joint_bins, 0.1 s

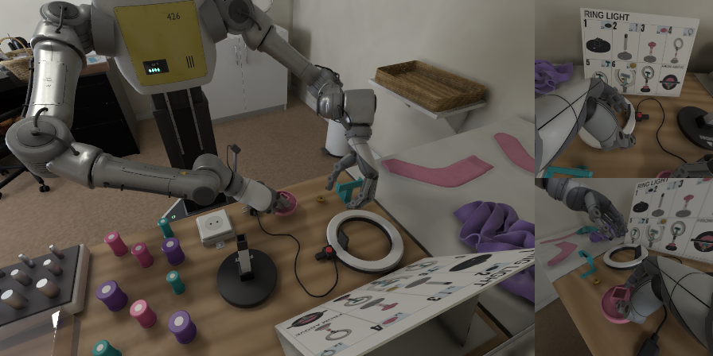R joints 65 24 -84 80 -119 19 -112, 540 192 839, -30 60 -74, 90 44 0, 10, tips 16 36 132, 16 77 135, 7 47 71, -11 45 63. L joints 20 49 -17 110 50 -65 65, 658 311 920, 5 -59 -81, -95 -29 15, 55, tips 13 -15 134, 25 -87 135, 6 -86 135, -11 -87 131. Torso joints 748. Base. Camera 1039 -23 1405, -70 26 -66, 37 93 -3

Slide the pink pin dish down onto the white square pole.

129 134 137 137 121 139 138 0 127 128 129 128 128 128 128 128 128 128 128 127 128 128 128 128 128 128 128 137 128 128 128 128 128 128 128 128 128 128 128 128 128 128 128 128
